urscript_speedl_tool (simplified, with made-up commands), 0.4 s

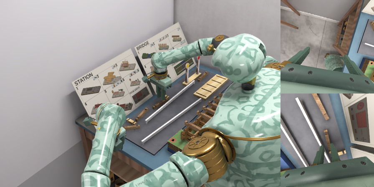R 56 970 1303, 1 100 -1, -65 1 76, 20. L -155 833 782, -15 98 13, 66 0 75, 110. Base. Camera 1037, -3 59 81, 100 5 0

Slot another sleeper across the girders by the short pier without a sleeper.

right: speedl(in_tool([0.003, 0.010, 0.027, -0.01, -0.01, 0.00]), a=5)
right: rq_move(208)
left: speedl(in_tool([0.000, 0.000, 0.000, 0.00, 0.00, 0.00]), a=5)
left: rq_move(0)
set_base([0.000, 0.000, 0.000])
